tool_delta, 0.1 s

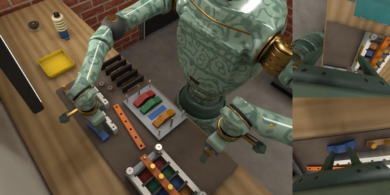R -189 726 373, 1 100 0, -72 0 70, 42. L 227 641 249, 0 100 0, -77 0 -64, 110. Base. Camera 1597, 1 82 57, 100 -1 0

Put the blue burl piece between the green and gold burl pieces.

R500500500500501499500 L500500500 B500500500
